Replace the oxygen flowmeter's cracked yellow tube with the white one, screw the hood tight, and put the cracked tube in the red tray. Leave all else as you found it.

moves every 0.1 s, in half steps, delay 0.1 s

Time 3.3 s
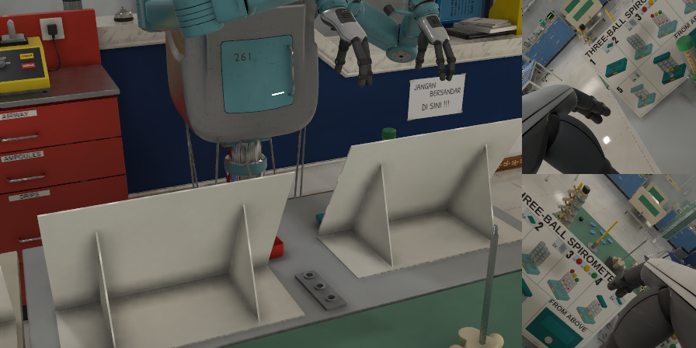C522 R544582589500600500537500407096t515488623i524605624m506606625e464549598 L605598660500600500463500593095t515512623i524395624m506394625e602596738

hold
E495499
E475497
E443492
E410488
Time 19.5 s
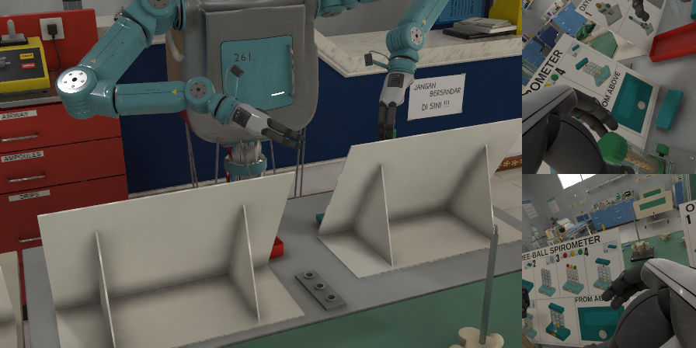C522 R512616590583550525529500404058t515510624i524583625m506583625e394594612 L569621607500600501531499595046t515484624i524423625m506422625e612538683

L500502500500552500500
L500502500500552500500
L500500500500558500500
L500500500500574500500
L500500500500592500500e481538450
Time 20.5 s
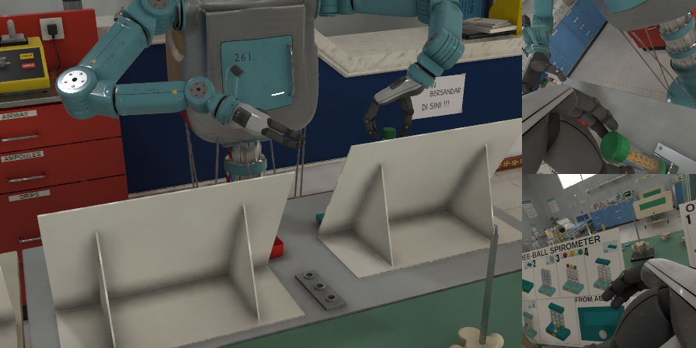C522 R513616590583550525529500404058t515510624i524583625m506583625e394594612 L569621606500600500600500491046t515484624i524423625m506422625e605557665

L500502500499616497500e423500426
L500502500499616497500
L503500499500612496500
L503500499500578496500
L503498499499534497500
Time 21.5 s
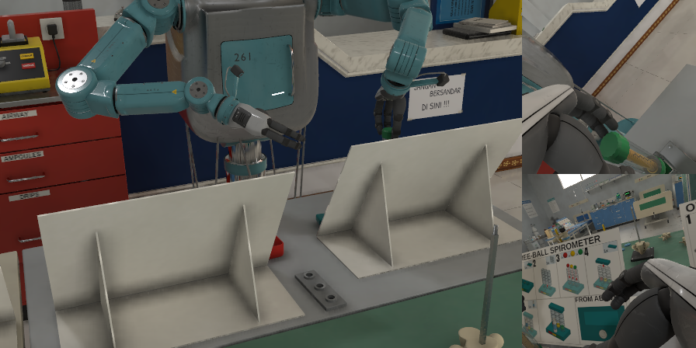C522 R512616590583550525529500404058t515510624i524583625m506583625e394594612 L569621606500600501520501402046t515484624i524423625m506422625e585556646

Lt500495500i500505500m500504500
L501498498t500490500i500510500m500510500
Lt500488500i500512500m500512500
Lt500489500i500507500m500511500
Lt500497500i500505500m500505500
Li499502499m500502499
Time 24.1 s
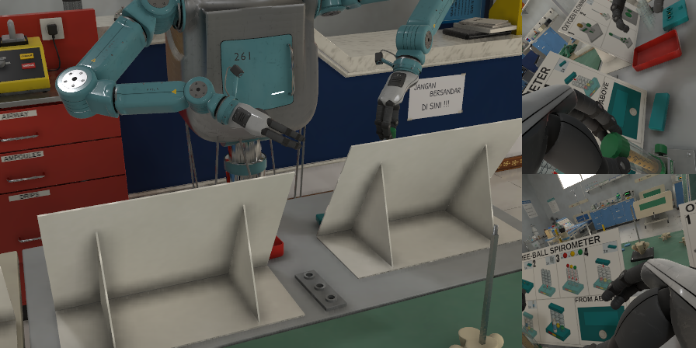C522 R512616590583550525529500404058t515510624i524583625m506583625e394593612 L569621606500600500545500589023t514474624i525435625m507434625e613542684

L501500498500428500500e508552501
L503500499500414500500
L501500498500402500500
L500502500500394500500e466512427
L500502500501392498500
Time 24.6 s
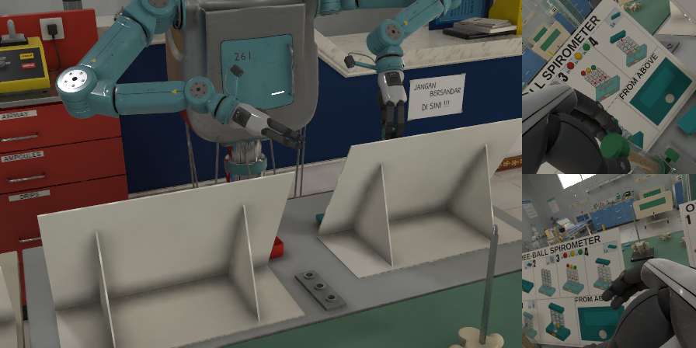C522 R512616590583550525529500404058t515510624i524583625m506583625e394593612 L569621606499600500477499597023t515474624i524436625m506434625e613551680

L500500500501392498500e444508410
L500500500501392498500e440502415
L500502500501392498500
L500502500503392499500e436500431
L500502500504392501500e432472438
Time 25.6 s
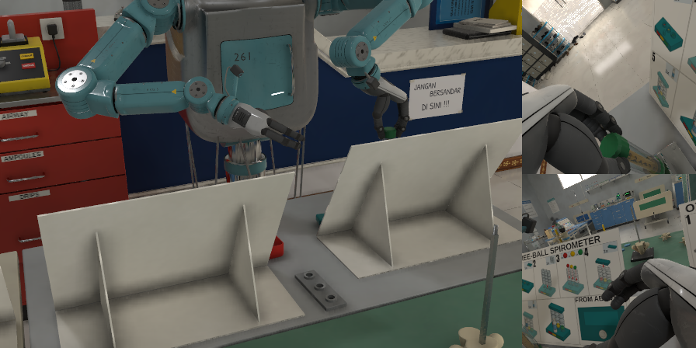C522 R512616590583550525529500404058t515510624i524583625m506583625e394594612 L570620606500600499412500453023t514474624i524436625m506434625e585546647

Lt505485496
hold
hold
Lt502491498i499505499m500504499
L498502499500504500500t500498500i500501500m500501500
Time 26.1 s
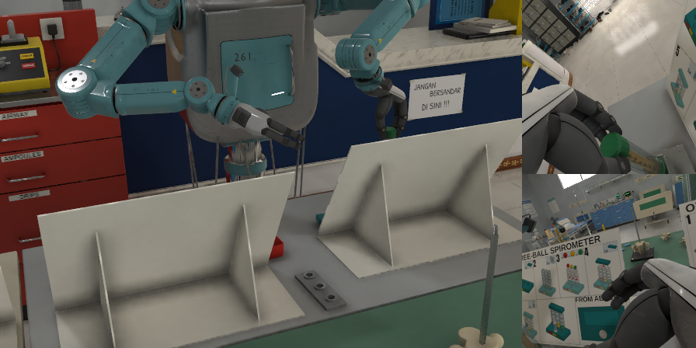C522 R512616590583550525529500404058t515510624i524583625m506583625e394594612 L569620606500600500425500434023t515474624i524435625m506434625e583546646

L498502499500510500500t500501500i500499500m500499500
L498502499501516503500t500502500i500499500m500498500e501490503
L500502500501530503500t500502500i500498500m500498500
L500502500502548501500t500503500i500498500m500497500
L500500500500576500500t500507500i500490499m500492499
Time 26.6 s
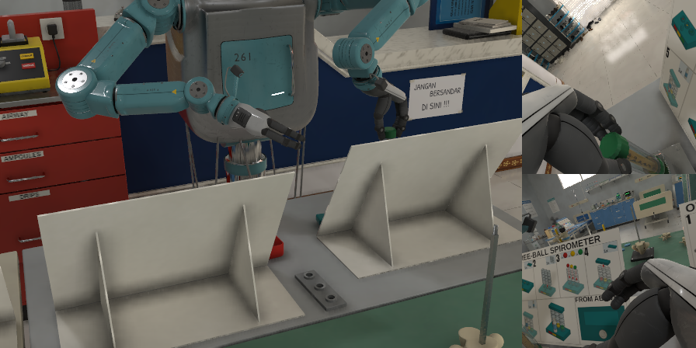C522 R513616590583550525529500404058t515510624i524583625m506583625e394594612 L569621606500600500417500444028t515476624i525433626m506432626e584544647

L500500500500600500500t500507500e532468529
L499498502500612500500t500504500i499493500m501495500
L497500501500614500500e548470548
L498500499501614503500e566488564
L500500500502614501500e578510577
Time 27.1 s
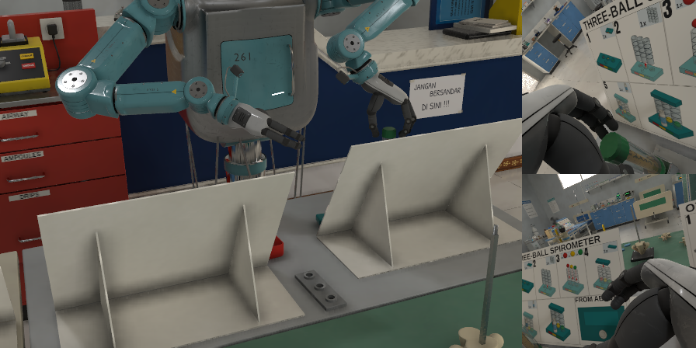C522 R512616590583550525529500404058t515510624i524583625m506583625e393594612 L569621606500600500402500517043t515482624i524424625m506424625e593537655

L502500501500614500500e582526589
L499500502499612502500e577532596
L500500500499610502500
L503500499499608502500
L503500499497588501500
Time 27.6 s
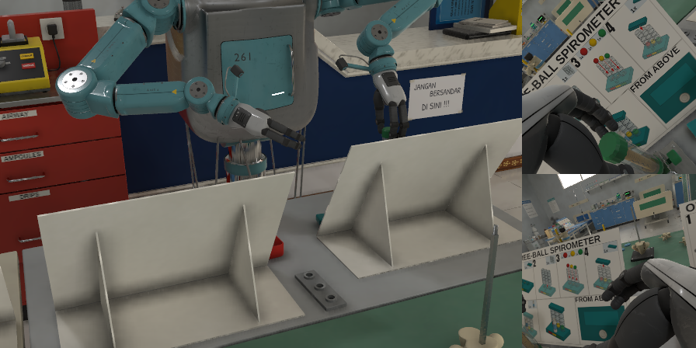C522 R513616590583550525529500404058t515510624i524583625m506583625e393594612 L569621606500600501474499596043t515482624i524424626m507424625e610542677

L503498497497566501500
L503500499500554500500
L501500498500552500500
L501500498500550500500e499500497
L503500497500550500500e509534504
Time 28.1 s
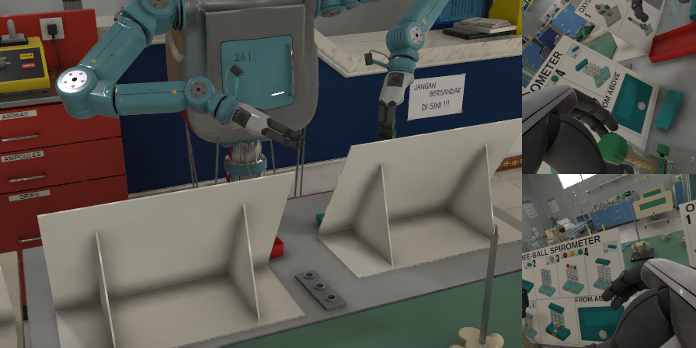C522 R512616590583550525529500404058t515510624i524583625m506583625e393594612 L569621606500600500536500593043t515482624i524424626m507424625e612538683

L503500499500552500500
L502500501500554500500
L500500500500558500500
L500500500500574500500
L498500499500590500500e481538450
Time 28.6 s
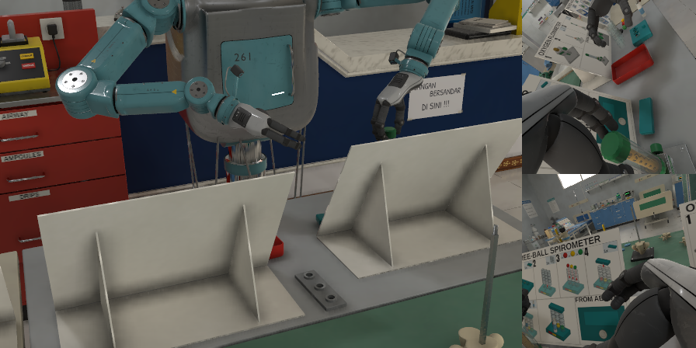C522 R513616590583550525529500404058t515510624i524583625m506583625e394594612 L570621606500600500575499566043t515482624i524424626m507424625e614548682

L498500499500604500500
L498500499500612500500e452524418
L499502502500614500500
L500502500500614500500e430508414
L500502500501616498500
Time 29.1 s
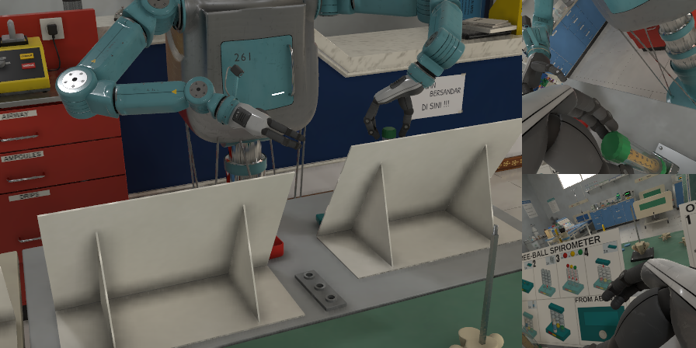C522 R513616590583550525529500404058t515510624i524583625m506583625e394594612 L569620606500600500598500481043t515482624i524424626m507424625e605557665

L500500500499616497500
L500500500499616497500e428494441
L503500499499612497500
L503498499500578496500
L503500499500534496500
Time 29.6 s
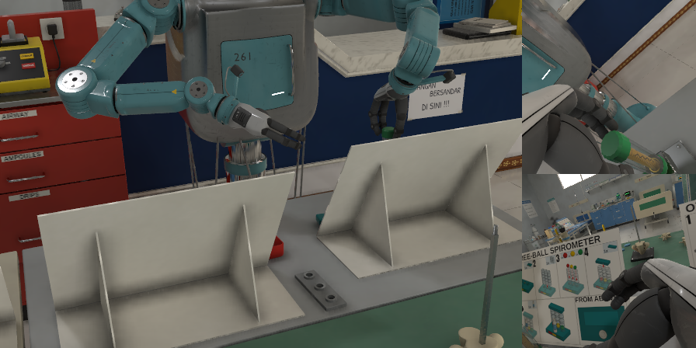C522 R513616590583550525529500404058t515510624i524583625m506583625e394593612 L569621606498600500534500406043t515482624i524424626m507424625e587557648

hold
hold
hold
L500498500t500495500i500505500m500505500
Lt500490500i500511500m500510500
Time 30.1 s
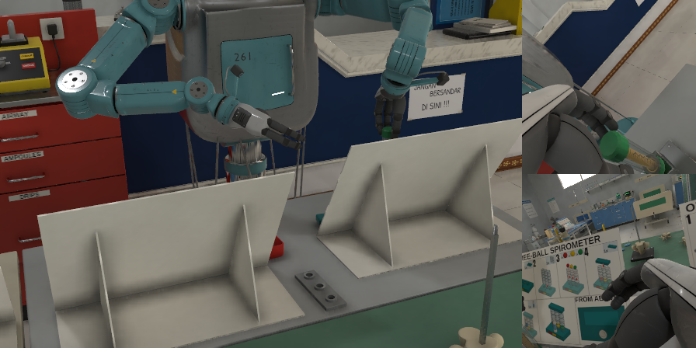C522 R513616590583550525529500404058t515510624i524583625m506583625e394594612 L569621606500600500520500402043t515482624i524424626m507424625e585557646

Lt500488500i500512500m500511500
Lt501496499i500502499m500502499
Lt501493498i499502498m500503498
Lt501487497i499505498m500505497
L500500500500496500500t501487497
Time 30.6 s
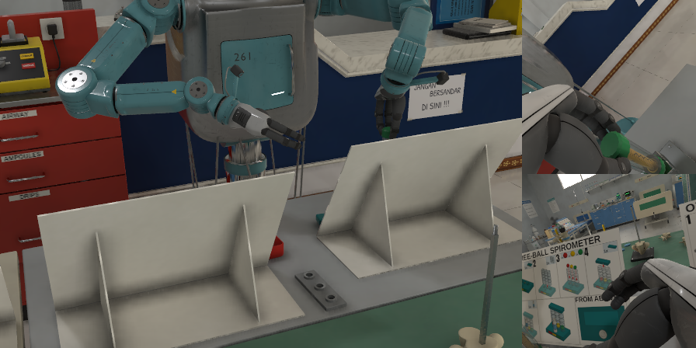C522 R512616590583550525529500404058t515510624i524583625m506583625e394594612 L569620606500600500520500402027t515474624i524432625m507432625e586556646

L499498502500488500500t501488497i499507499m499507498
L499500502500472500500t501488497i499508499m499508498
L500500500500452500500t501487497
L500500500500426500500e535502526
L500500500499406502500
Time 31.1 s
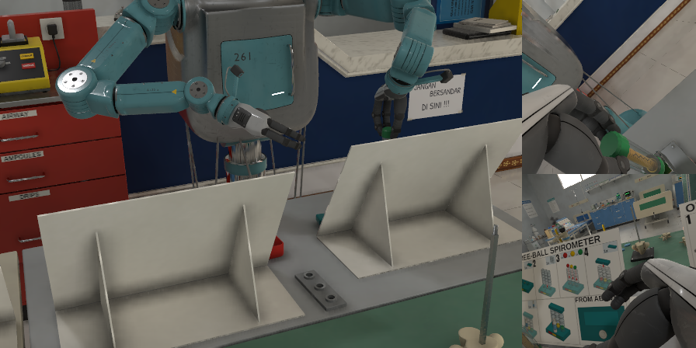C522 R513616590583550525529500404058t515510624i524583625m506583625e394593612 L569620606501600500539500408024t515473624i524433625m506433625e588557648

L500500500499396502500e566498557
L500500500499394502500
L500500500500394500500e568490575
L498500499500394500500
L498500499499394502500
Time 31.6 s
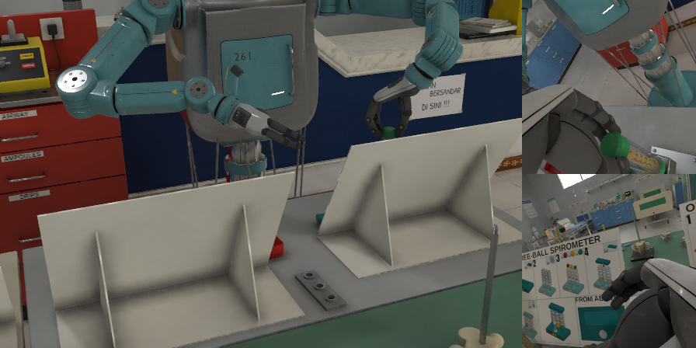C522 R513616590583550525529500404058t515510624i524583625m506583625e394593612 L570620606501600500597499474024t514473624i524434625m506433625e604556663

L501500498499394502500e546476582
L501500498499400502500
L499500497500406500500
L499500497499418502500e506448528
L499500497499432502500
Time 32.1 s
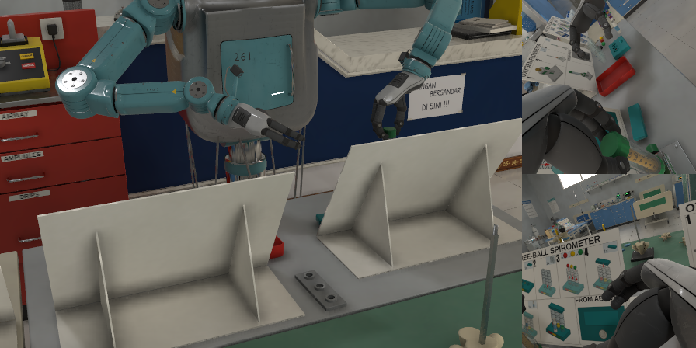C522 R512616590583550525529500404058t515510624i524583625m506583625e393593612 L569620606501600501579499561024t514473624i524434625m506434625e614550682

L498500499499442502500e495458507
L498502499499444502500e500486506
Re500502500 L498502499502440501500e509522510
L498502499502432501500e513552511
L501502498500426500500t504486496i499505498m500506498
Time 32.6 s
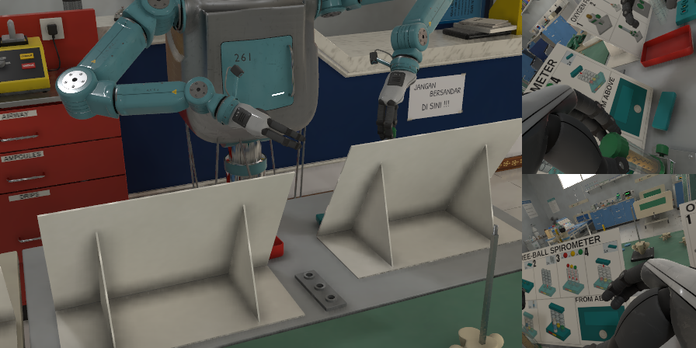C522 R513616590583550525529500404058t515510624i524583625m506583625e394594612 L569620606500600501536499593023t513473624i523434625m506433625e614543684

L501500498498414499500
L501500498500402500500
L501500496500394500500
L501500496501392498500
L501500498501392498500e447514414
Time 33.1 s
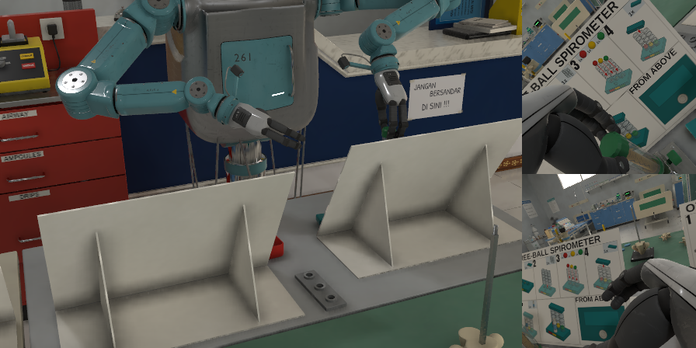C522 R513616590583550525529500404058t515510624i524583625m506583625e394594612 L569620606499600500459499591024t514473624i523434625m506433625e612551677

L501500498501392498500e438504414
L501500498501392498500
L501502498503392499500e436500431
L500502500503392499500e432472438
L502502501503390499500e433462447
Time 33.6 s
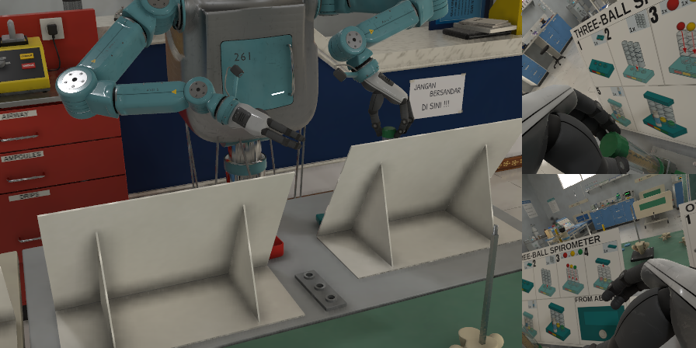C522 R512616590583550525529500404058t515510624i524583625m506583625e394594612 L569620606499600499404500528024t514473624i523434625m506433625e598553657

L502502501503390499500e435464456
L502502501502394501500e443478463
L500500500502426501500
L500500500502466501500
hold
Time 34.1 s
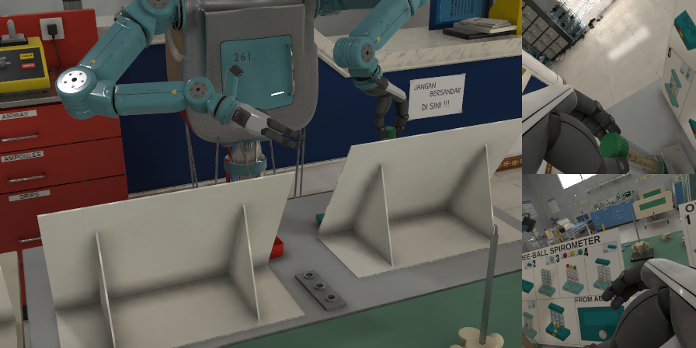C522 R512616590583550525529500404058t515510624i524583625m506583625e394594612 L569620606500600499423500436024t513473624i523434625m506433625e584545646

hold
L499502502502502501500t504488497m500505498
L499502502502506501500t502495499i500502499m500502499
L500502500502508501500t500501500i500499500m500499500
L500502500502514501500i500499500
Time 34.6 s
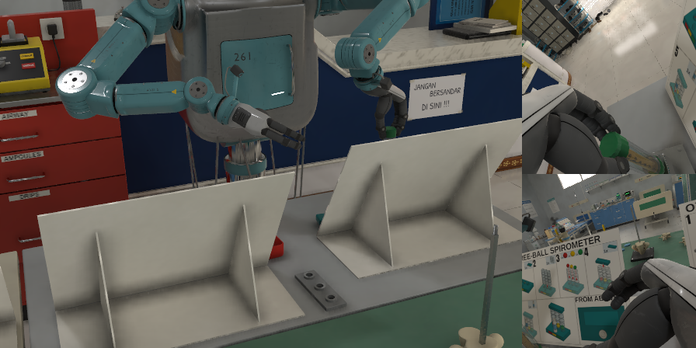C522 R512616590583550525529500404058t515510624i524583625m506583625e394594612 L569620606500600500424500435024t514473624i523434625m506433625e583546646

L500500500500530500500t499502500i500498500m500498500e506486507
L500500500500550500500t499502500i500498500m500497500
L500500500500578500500t500504500i500495500m500495500
L499500502502600501500t501507500i500494500m500493500e530466528
L499500502500612500500i500494500
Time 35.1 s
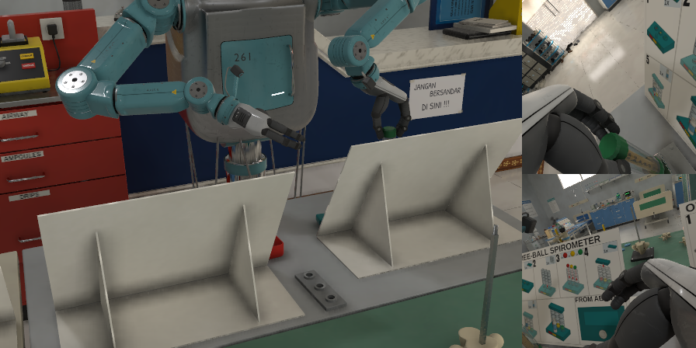C522 R512616590583550525529500404058t515510624i524583625m506583625e394594612 L570620606500600500405500467031t513477624i523430625m506430625e586542648

L499500502500614500500m501497500
L498500499500614500500t501501500
L500500500500612500500e572500575
L499500502499612502500e580524588
L500500500499614502500e579540596
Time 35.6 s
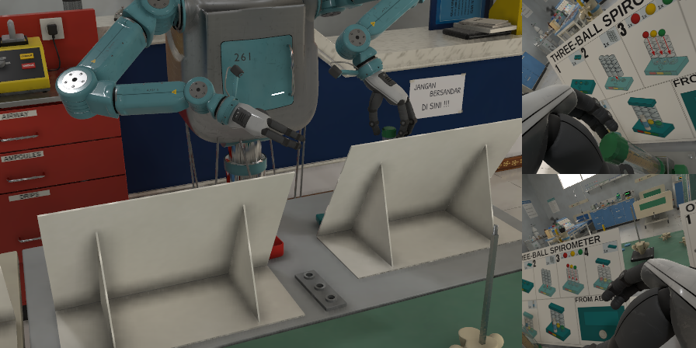C522 R512616590583550525529500404058t515510624i524583625m506583625e394594612 L569620606500600500423500564042t515482624i524425625m507424625e600537662

L503498499500612500500e563534593
L502500501500608500500
L501500498499588502500
L501500496499566502500
L503500499500554500500e496472505
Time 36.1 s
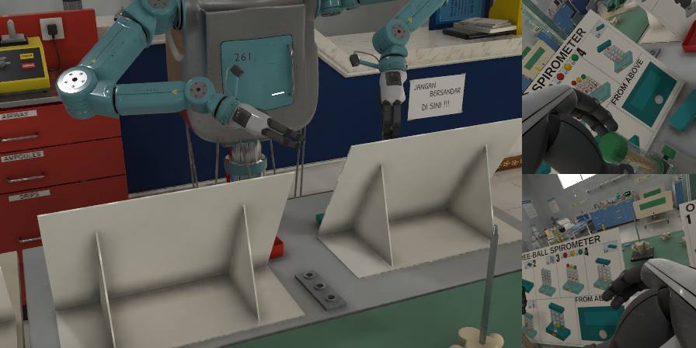C522 R513616590583550525529500404058t515510624i524583625m506583625e394594612 L569620607500600501508499600042t515482624i523424625m507424625e613542683

L503500499500552500500
L501498496500552500500e500500500
L501500496498552499500
L502502501500554500500
L502498501500554500500
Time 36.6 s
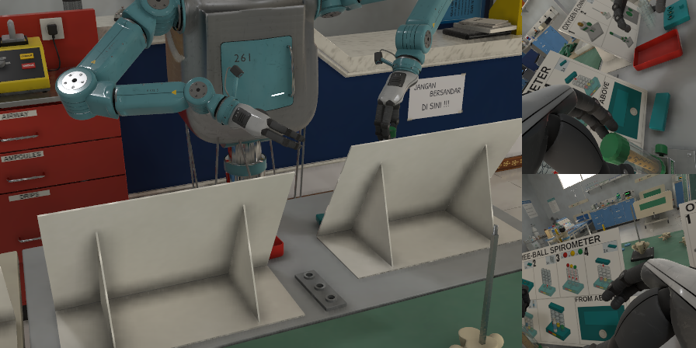C522 R512616590583550525529500404058t515510624i524583625m506583625e393594612 L569621606500600500553500585042t515482624i524424625m507424625e613541683

L499500502500562500500
L498500499500578500500
L498500499500594500500
L498500499500606500500e464530431
L500502500500612500500
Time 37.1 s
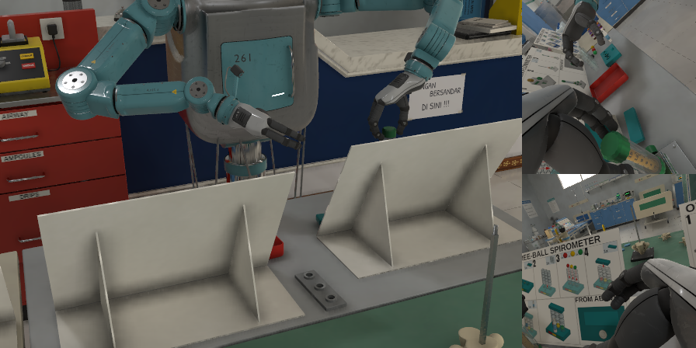C522 R513616590583550525529500404058t515510624i524583625m506583625e393594612 L570620606500600500593499537042t515482624i524424625m507424625e612553677

L500500500500616500500e437514412
L500502500500616500500
L500500500501616498500e424502420
L500502500499614497500
L503500499500614496500e430492443
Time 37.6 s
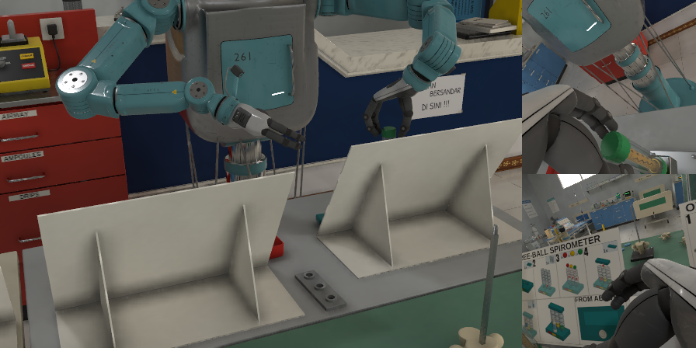C522 R513616590583550525529500404058t515510624i524583625m506583625e394594612 L569620606499600500586501448042t515482624i524424625m507424625e597558656

L503500499500608496500
L503498499500570496500
L502500501499528497500
hold
hold
